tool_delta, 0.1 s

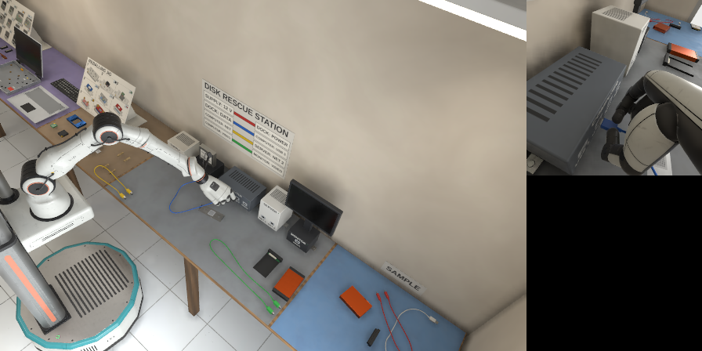R -30 1517 1232, 19 93 32, 83 2 -56, 1, tips 25 51 154, 26 83 156, 9 64 89, -14 61 79, -32 60 72. Base. Camera 1550, 8 73 68, 99 -11 0

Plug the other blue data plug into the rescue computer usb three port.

R504500501499500508499t504526485i505475484m500500500r500500500l501501500 B500500500
